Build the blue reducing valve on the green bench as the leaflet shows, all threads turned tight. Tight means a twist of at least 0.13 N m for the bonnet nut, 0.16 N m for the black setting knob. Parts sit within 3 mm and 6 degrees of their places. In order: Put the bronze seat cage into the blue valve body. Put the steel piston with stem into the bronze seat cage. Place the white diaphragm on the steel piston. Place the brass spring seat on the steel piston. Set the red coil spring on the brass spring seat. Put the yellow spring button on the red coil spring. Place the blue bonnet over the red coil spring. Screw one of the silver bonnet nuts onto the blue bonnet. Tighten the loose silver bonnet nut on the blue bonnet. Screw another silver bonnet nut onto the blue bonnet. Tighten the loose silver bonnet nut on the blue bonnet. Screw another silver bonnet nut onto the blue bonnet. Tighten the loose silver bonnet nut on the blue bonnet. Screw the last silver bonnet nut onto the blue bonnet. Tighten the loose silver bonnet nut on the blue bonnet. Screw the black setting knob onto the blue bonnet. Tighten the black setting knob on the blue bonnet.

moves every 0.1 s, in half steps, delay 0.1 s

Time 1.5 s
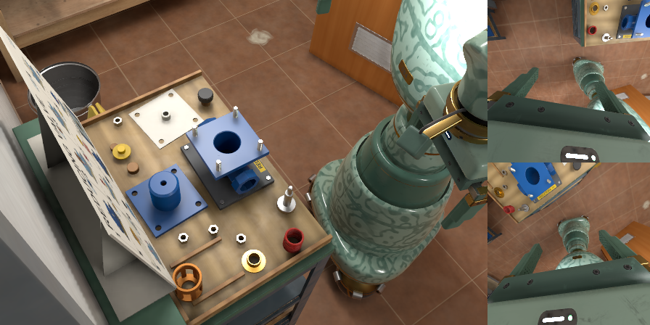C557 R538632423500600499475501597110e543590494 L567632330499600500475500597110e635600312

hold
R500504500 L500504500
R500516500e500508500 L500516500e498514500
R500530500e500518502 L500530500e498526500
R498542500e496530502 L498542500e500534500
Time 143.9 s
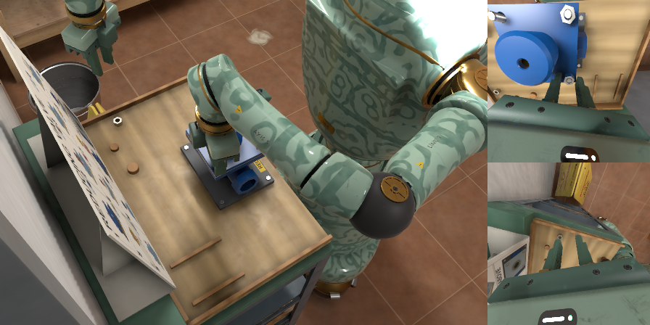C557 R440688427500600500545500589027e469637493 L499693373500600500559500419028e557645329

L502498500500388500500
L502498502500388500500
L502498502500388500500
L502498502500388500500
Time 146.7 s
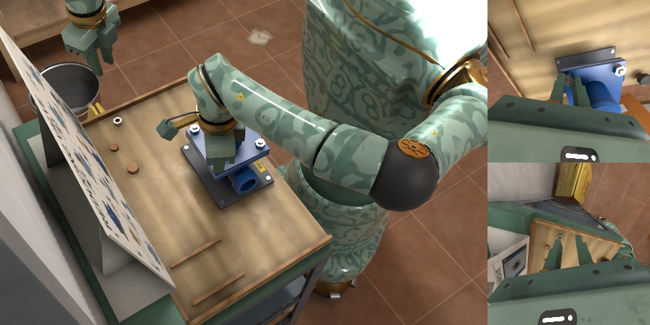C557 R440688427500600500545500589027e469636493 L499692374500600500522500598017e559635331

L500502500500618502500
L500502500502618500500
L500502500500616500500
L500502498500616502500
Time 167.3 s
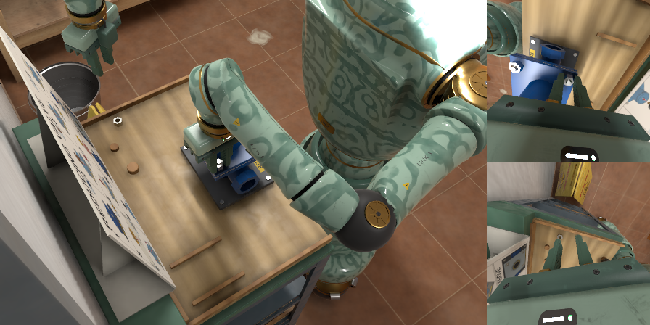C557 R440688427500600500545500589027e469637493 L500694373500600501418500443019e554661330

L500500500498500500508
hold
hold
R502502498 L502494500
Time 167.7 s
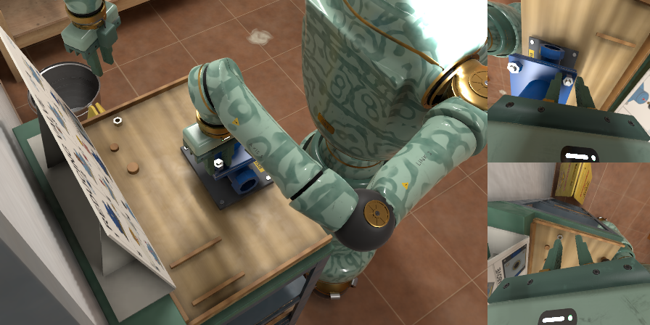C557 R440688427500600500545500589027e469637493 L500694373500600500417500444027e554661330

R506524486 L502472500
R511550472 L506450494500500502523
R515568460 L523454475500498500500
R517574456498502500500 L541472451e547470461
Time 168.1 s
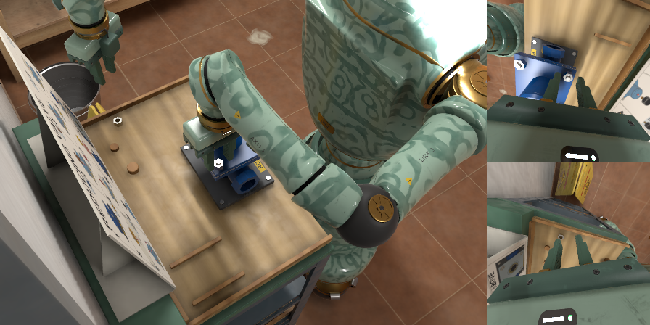C557 R442696422500600501545500589027e468642489 L501687372499600500418499443050e556654328

R517566460 L554488433502496500500e565480450
R513548472 L562496425502496500500
R506524486 L566500424500496498500
L566502424498496498500
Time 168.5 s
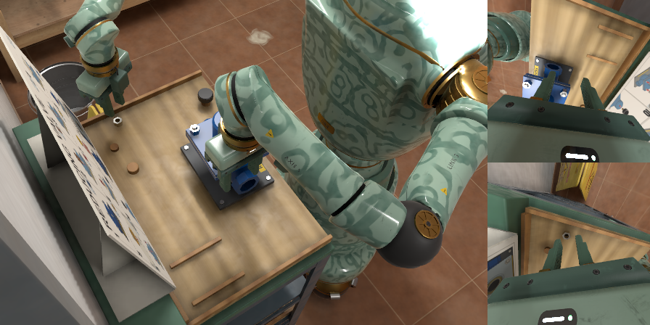C557 R444709415500600500546500589027e466648483 L512684357499600501419500441050e572653316

L566504422498496498500
L564504423500496498500
R502498500 L553502437
L539500453500498500500
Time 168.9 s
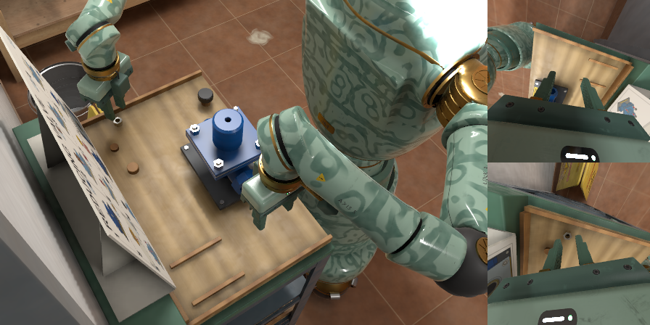C557 R444709415500600500546500589027e466648484 L526685340500600501421500439050e590655309

L521500474
hold
L502500500498500498500
hold
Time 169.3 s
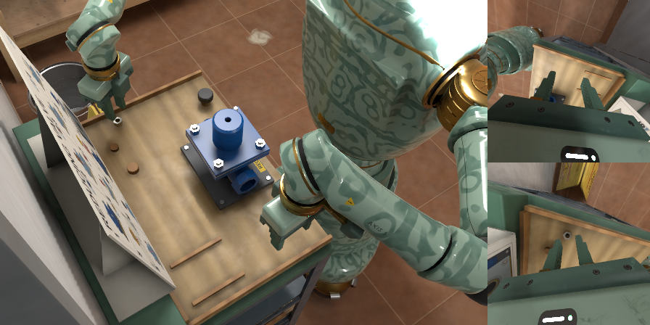C557 R444709415500600500546500589027e466648484 L530685335500600500421500438050e593655308

hold
R500518500500498500500
R498538498
R498540498500498500500
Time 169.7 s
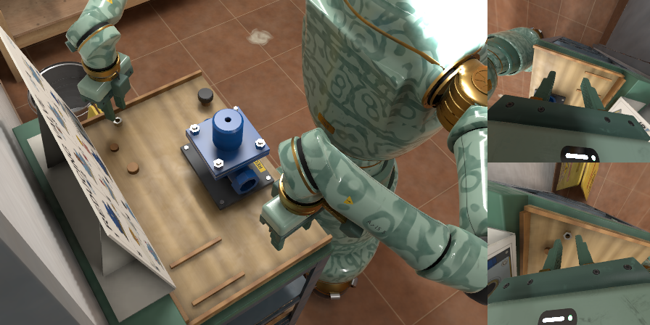C557 R444712414500600500545500589027e466650483 L530685335500600500421500438050e593655308

R500532500
R500518502
R500506502500500500473
hold
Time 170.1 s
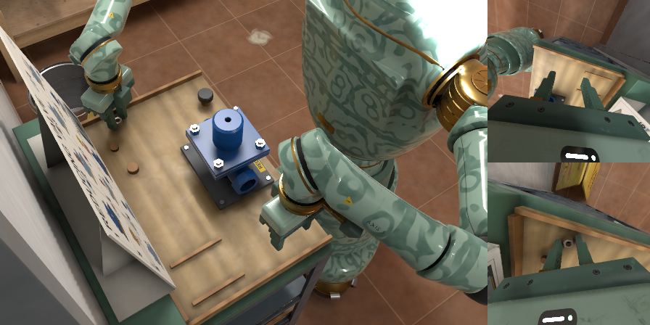C557 R444718414500600500545500589020e466652483 L530685335500600500421500438050e593655308

R502500500
hold
R504496500
R512474498500494500500
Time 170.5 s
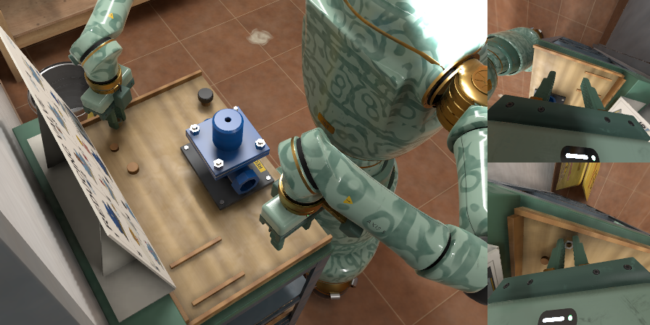C557 R444718414500600500545500589016e466652483 L530685335500600500421500438050e593655308

R524450495500484500500
R548438491500470500500
R566434488500460500500
R572434486500456500500
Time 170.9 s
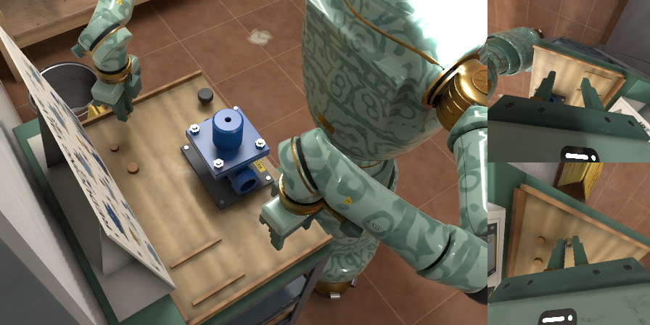C557 R456704412499600500521501598016e467645484 L530685335500600500421500438050e593655308

R574432486500454498500
R576432486500454498500
R578434486500454498500
R576434484500452498500
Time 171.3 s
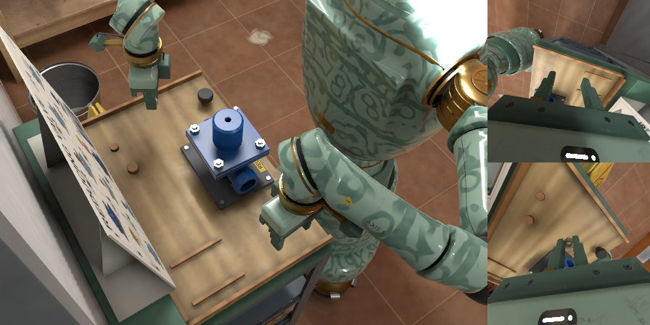C557 R472690409500600499485501599016e469635482 L530685335500600500421500438050e593655308

R574432484500452498500
R576432486500454500500
R576436486500454500500
R578440484500452498500
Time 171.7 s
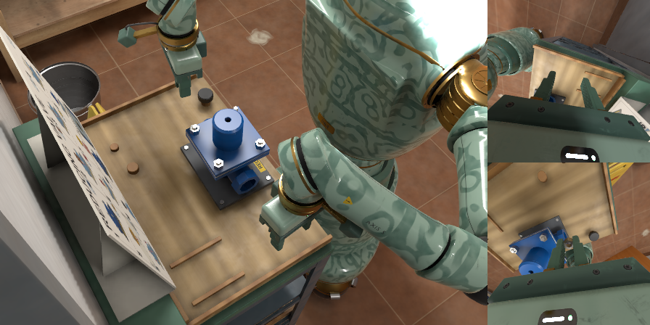C557 R487677406499600499455500589016e474626477 L530685335500600500421500438050e593655308

R580448484500452498500
R572472486500456500500
R560500489500462500500
R542538493500474498500
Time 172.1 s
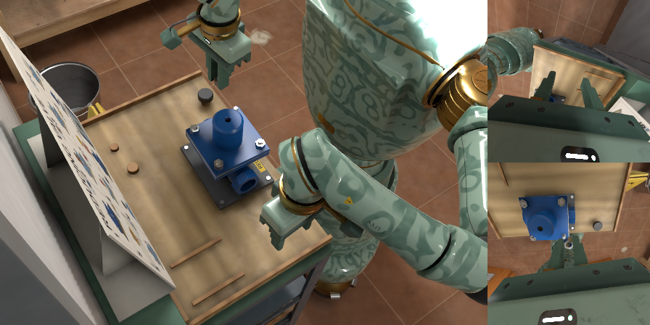C557 R503671402499600500428500569016e477621470 L530685335500600500421500438050e593655308

R528570497500484498500
R514572498500492500500
R504556500
R502530502
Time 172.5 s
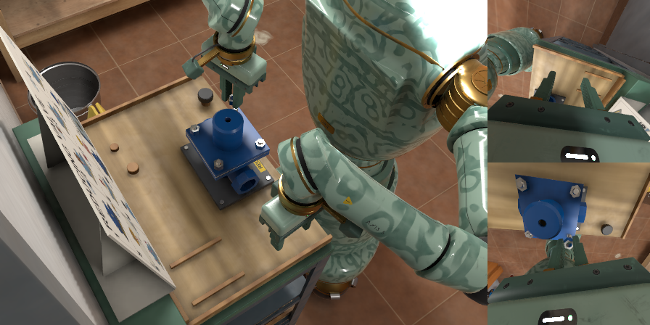C557 R506685402500600500422500563016e475628467 L530685335500600500421500438050e593655308

hold
hold
R500498500
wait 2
R500498502
hold
R500500502
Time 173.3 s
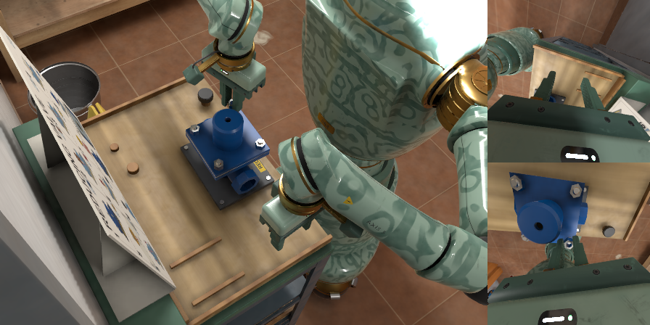C557 R506686402500600500423500563016e474629467 L530685335500600500421500438050e593655308

hold
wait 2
R508504506
R514510512
R510510510
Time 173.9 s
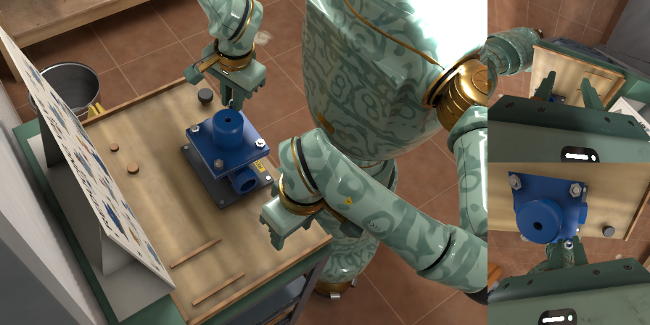C557 R508688403500600500423500563016e474629467 L530685335500600500421500438050e593655308

R504508504
R500510500
R500510500
R500514500
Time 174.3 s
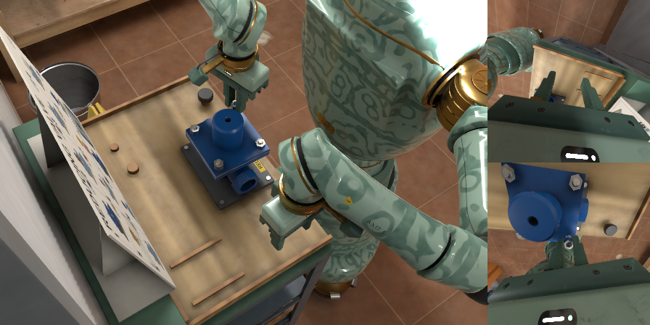C557 R508690403500600500423500563016e473631467 L530685335500600500421500438050e593655308

R502516502500508500500
R502512502500548500500
R500502500500590500500
R500502500500610500500
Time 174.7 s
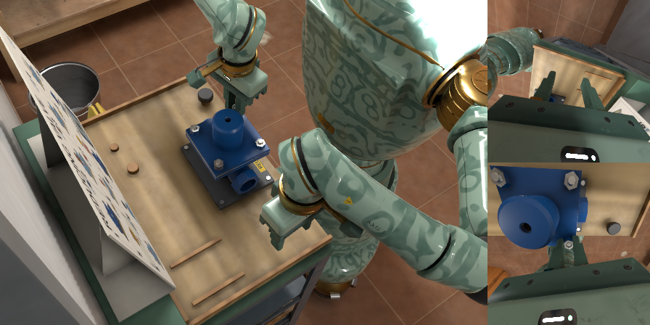C557 R508692404500600500441500581016e473633467 L530685335500600500421500438050e593655308

R500502500500614500500
R502502500500614500500e494520498 L500500500
R502502500500614502500
R502502500500614502500
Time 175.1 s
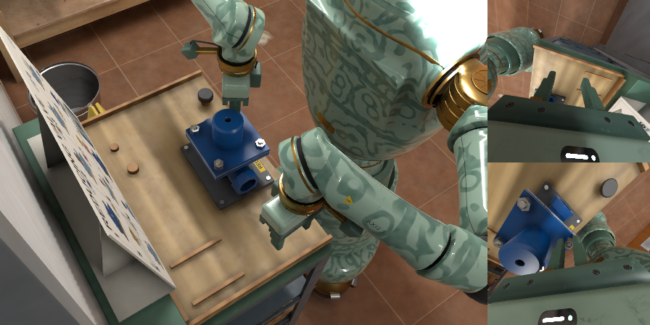C557 R508692404500600500523500597016e472636467 L530685335500600500421500438050e593655308

R502502498500612500500
R502502498500614500500
R502502498500614502500e494524496
R500502498500612502500
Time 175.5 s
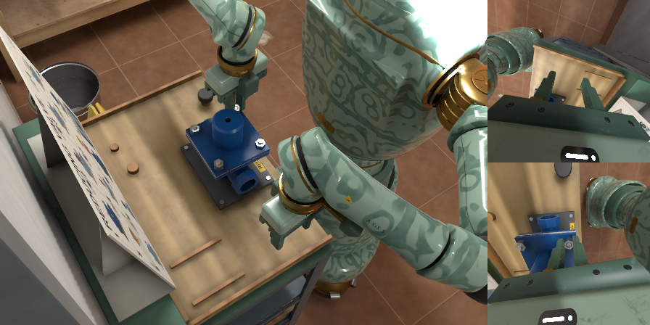C557 R508692404500600500589500546016e471640466 L530685335500600500421500438050e593655308

R500502496500614500500
R500502496500614500500
R500502496500614502500
R500502496500614502500
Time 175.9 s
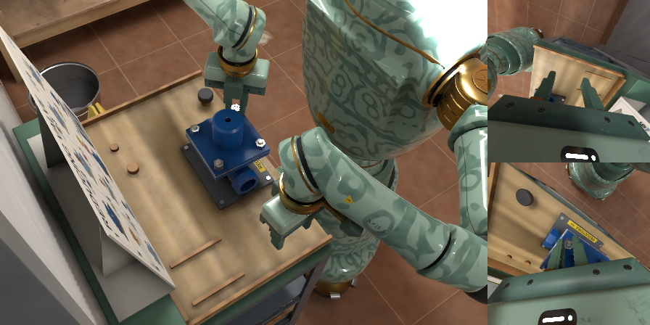C557 R508692404500600500588500453016e470645465 L530685335500600500421500438050e593655308

R498502496500614502500
R498502496500614502500e496532494
R498502498500614502500
R498502498500614502500
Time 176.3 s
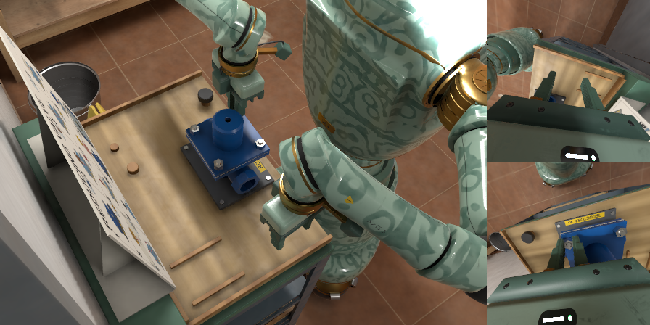C557 R508692404501600500531500405016e469651464 L530685335500600500421500438050e593655308

R498502498500614502500
R498502498500612502500
R498502498500612502500
R498502500500614502500e502536490
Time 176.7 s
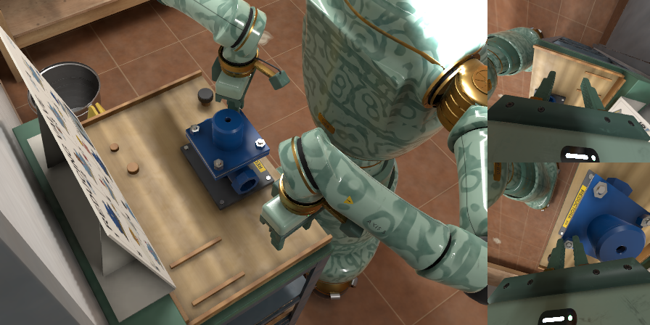C557 R508692404500600500448500414016e469656462 L530685335500600500421500438050e593655308

R498502500500606502500
R500502500500566500500
R500502500500522500500
hold
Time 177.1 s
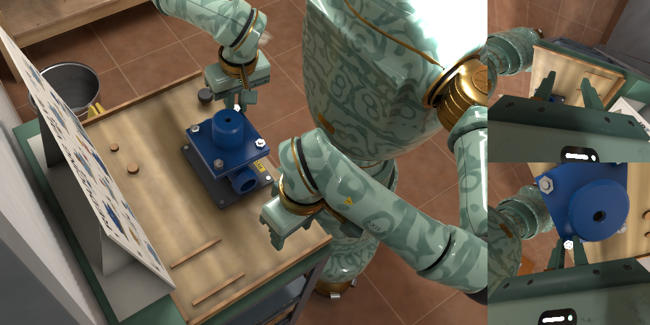C557 R508692403500600499409500460016e470661460 L530685335500600500421500438050e593655308

hold
R500502500500500500511
hold
hold
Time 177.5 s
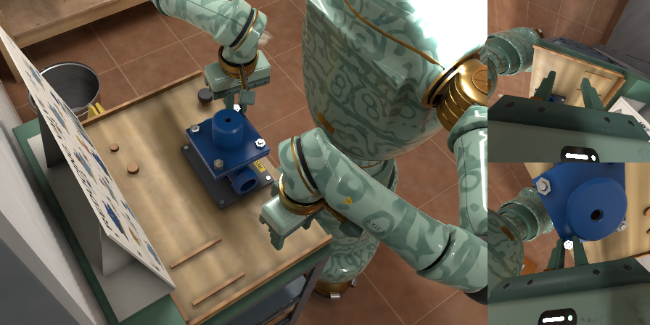C557 R508692403500600500408500460028e470661460 L530685335500600500421500438050e593655308

hold
R500496502500474500500
R500494502500428500500
R500494502500396500500
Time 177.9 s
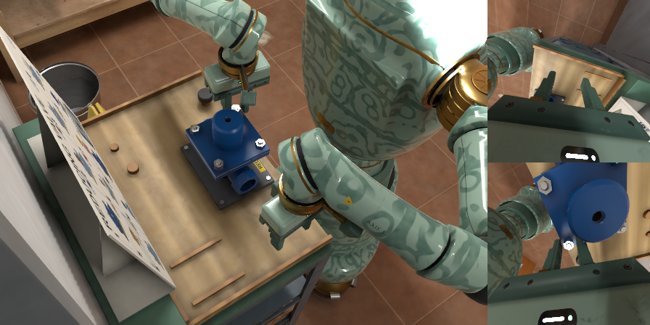C557 R508692403500600500416500446027e469658461 L530685335500600500421500438050e593655308

R500498502500388500500
R500498502500386498500
R500498500500386498500
R500498500500386500500e500478506
